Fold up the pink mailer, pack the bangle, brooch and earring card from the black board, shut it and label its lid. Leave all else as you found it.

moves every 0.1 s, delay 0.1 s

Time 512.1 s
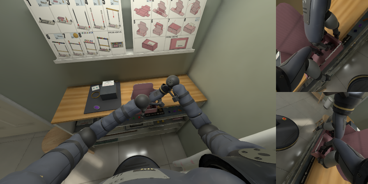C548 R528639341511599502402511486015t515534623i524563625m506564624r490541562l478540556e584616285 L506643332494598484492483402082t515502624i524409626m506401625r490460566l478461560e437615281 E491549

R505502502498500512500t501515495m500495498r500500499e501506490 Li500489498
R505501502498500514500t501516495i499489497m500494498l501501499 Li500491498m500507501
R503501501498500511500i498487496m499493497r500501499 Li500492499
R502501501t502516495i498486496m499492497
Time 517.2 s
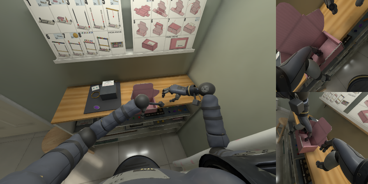C548 R548623347470594515427467560041t515519624i523575625m506575625r490540566l479539559e588624260 L505643332494598484492483402083t515502624i524405626m506403625r490460566l478461560e437615281 E491549

R498501514503516507500 Lm501498500
R498501515504517506500
R496501514503517506500 Li500502500
R494501514503517506500 Lm500499500
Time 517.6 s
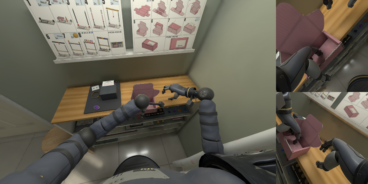C548 R547623353466590527448458574041t515519624i523575625m506575625r490540566l479539559e580628256 L505643332494598484492483402083t515502624i524405626m507403625r490460566l478461560e437615281 E491549

R487506514504513506500
R477511513504506504500 Li500501500m500500501
R478511504503502502500e492503491
R490504490e507500483
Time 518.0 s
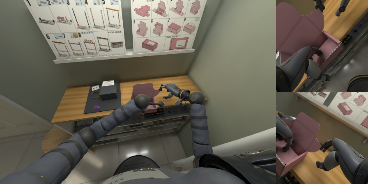C548 R539626356464587535457452576041t515519624i523575625m506575625r490540566l479539559e572631252 L506643332494598484492483402083t515502624i524405625m507403625r490460566l478461560e437615280 E491549

R499499480 Lm500500501
R498497477
R492497479 Lm500501501
R486498482 Li500500501
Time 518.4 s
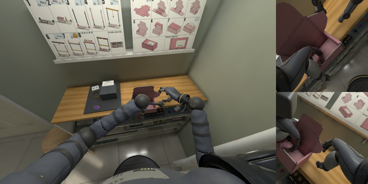C548 R538625347464587535457451576041t515519624i523575625m506575625r490540566l479539559e573631244 L505643332494598484492483402083t515502624i523405625m507403625r490460566l478461560e437615281 E491549

R481499486i501499500
R477499491e499500493
R475500498i502500500e501500500 Li500499500m500501500
R476502505i502501500e498501507
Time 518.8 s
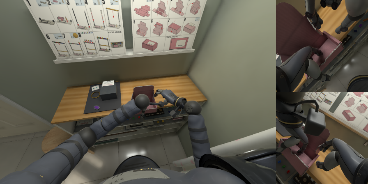C548 R529624343464587535457451576040t515519624i523574625m506575625r490540566l479539559e571632241 L505643332494598484492483402083t515502624i523405626m507403625r490460566l478461560e437615281 E491549

R481502508e498501509 Li501499499
Ri501502500
R504501500i500501500e512497499 Lm499502500
R517500496i499500500m500502501e523494493 Li501499500
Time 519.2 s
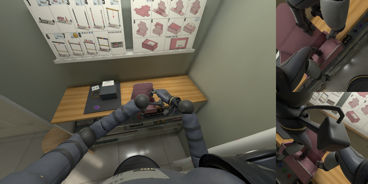C548 R525625344464586535457451576041t515519624i525575625m506574625r490540566l479539559e573632242 L506643332494598484492483402083t515502624i524405625m507404625r490460566l478461560e437615281 E491549

R526500495 Lm499502501
R529500496498500499500i499501500
R529499492495500497500 L498508498
R528497484492500495500 L498507498i501499500
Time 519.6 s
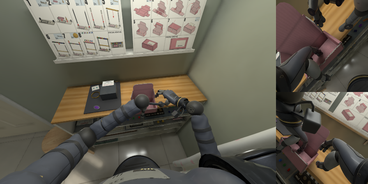C548 R537624341466588532456455578042t515519624i524575625m506576626r490540566l479539559e583628239 L505643332494598483492483402083t515502624i524404625m506404625r490460566l478461560e437615281 E491549

R521498483492500495500 L498506498
R509499491
R501500499
R499500501499500500500
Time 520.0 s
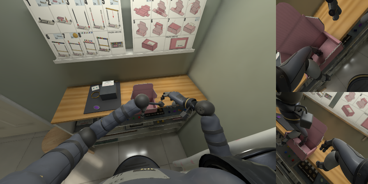C548 R542623336469592526454462580042t515519624i524575625m506576626r490540566l479539559e588625237 L505643332494598483492482402083t515502624i524404625m507404625r490460566l478461560e437615281 E491549

hold
R500501501
Li500499501
B501500500
R500500501 B503500500
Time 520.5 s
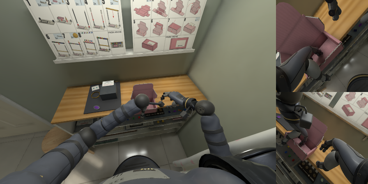C548 R542623336469592526454462581042t515519624i524575625m506576626r490540566l479539559e588625238 L505643332494598483492482402083t515502624i524404626m506405626r490460566l478461560e437615281 E491549

Li500499500 B504500500
Lm500499500 B505500500
Li500496499 B507500500
L498507500i500494498 B508500500
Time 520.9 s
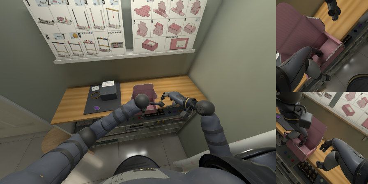C548 R542623336469592526454462581042t515519624i524575625m506576626r490540566l479539559e588625238 L505643332494598482492482402080t515502624i524409627m506405626r490460566l478461560e437615281 E491549

Li500492498m500499499 B509500500
Li499491498 B509500500
Li499492498 B510500500
Lm500498500 B510500500
